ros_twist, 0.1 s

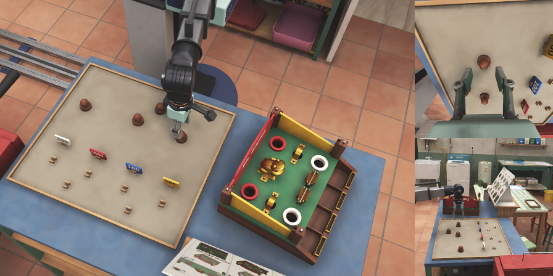R 188 -602 79, 0 0 -100, 0 -100 0, 48. Base. Camera 468 -1203 1147, -16 48 -86, 93 37 4

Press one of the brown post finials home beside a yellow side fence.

twist: {linear: {x: 0.000, y: 0.000, z: 0.000}, angular: {x: 0.00, y: 0.00, z: 0.00}}
gripper: {position: 0.048}
cmd_vel: {linear: {x: 0.000, y: 0.000}, angular: {z: 0.00}}
